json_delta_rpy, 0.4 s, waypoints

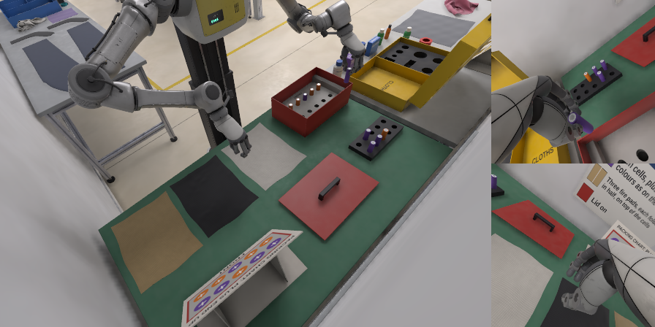R 491 -271 1003, 0 0 -100, 100 1 0, 30, tips 15 27 134, 26 73 135, 6 74 135, -11 43 71. L 510 349 1033, 1 1 -100, -100 -1 -1, 11, tips 16 -37 133, 26 -66 135, 6 -63 134, -11 -47 60. Base. Camera 1033 -598 1727, -52 33 -79, 65 76 -11

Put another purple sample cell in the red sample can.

{"right": {"position": {"x": 0.0, "y": 0.0, "z": 0.1}, "thumb": {"thumb_x": -0.6, "thumb_y": -0.5, "thumb_z": 0.0}, "middle": {"middle_x": 0.0, "middle_y": 0.1, "middle_z": 0.0}, "ring": {"ring_x": 0.0, "ring_y": 0.0, "ring_z": 0.1}}, "left": {"position": {"x": -61.7, "y": -7.0, "z": -39.8}, "rotation": {"roll": -0.2, "pitch": 0.6, "yaw": -0.1}, "grip": 0.00, "thumb": {"thumb_x": -0.5, "thumb_y": -21.4, "thumb_z": -8.5}, "index": {"index_x": -3.2, "index_y": 15.6, "index_z": -5.8}, "middle": {"middle_x": 0.0, "middle_y": 6.8, "middle_z": -3.0}, "ring": {"ring_x": 0.0, "ring_y": 0.6, "ring_z": 0.2}}}
